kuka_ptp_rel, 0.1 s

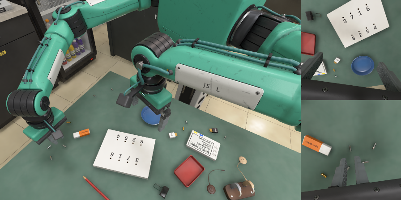R joints 78 13 -89 63 80 -83 121, 710 -53 51, 0 -1 -100, 94 34 0, 16. L joints 111 42 -106 123 101 -80 78, 464 153 220, 0 0 -100, 0 -100 0, 110. Torso joints 688. Base. Camera 668 348 621, -47 -44 -77, -75 66 8

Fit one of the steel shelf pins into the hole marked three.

R: PTP_REL {A1 -0.77, A2 -0.28, A3 -0.10, A4 -0.61, A5 -0.48, A6 0.65, A7 -0.47}
